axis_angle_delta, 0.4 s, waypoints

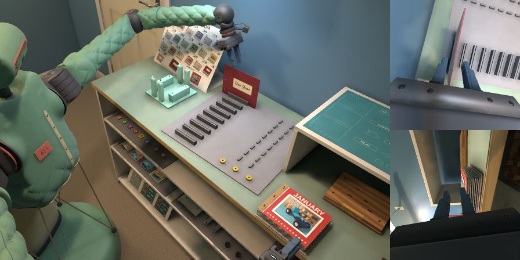R 1020 -180 882, 59 81 0, 13 -9 -99, 22. L 752 576 1020, 37 -22 -91, -51 -86 0, 31. Base. Camera 822 -704 1758, -14 73 -67, 98 20 1

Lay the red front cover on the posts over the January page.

right position: 0.0 0.0 0.0; rotation: 0.99 0.05 0.10 0.1
left position: 1.8 -1.1 -4.5
base: 0.0 0.0 0.0
